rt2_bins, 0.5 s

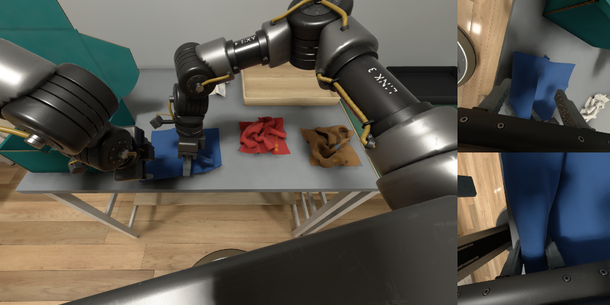R 429 34 25, -29 24 -93, 94 -10 -32, 32. L 433 125 94, 43 -5 -90, 90 -11 43, 75. Base. Head -14 55. Camera 120 -17 514, 56 -14 -82, -24 -97 0

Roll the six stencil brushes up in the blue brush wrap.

0 131 128 132 132 175 127 185 127 123 129 130 126 130 80 128 128 128 128 128
